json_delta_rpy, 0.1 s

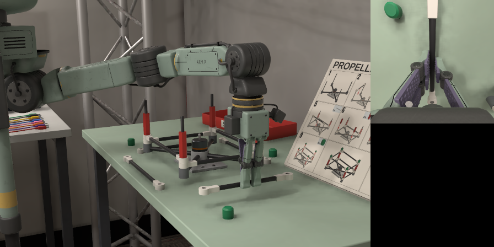R 463 -627 50, 0 0 -100, 22 98 0, 9. Base. Camera -239 -1395 389, 57 80 -21, 81 -58 -3

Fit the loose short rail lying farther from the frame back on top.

{"arm": {"position": {"x": 4.0, "y": 10.4, "z": 18.8}, "grip": 0.00}}
